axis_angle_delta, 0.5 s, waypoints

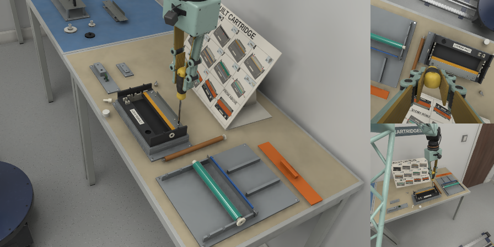R 671 -500 223, -1 0 -100, -21 98 0, 30. Base. Camera 197 -1220 818, 43 62 -66, 86 -50 8

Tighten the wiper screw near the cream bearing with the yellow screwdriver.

position: -0.1 0.0 -0.4; rotation: 0.00 0.00 -1.00 39.4; gripper: 2.1
base: 0.0 0.0 0.0
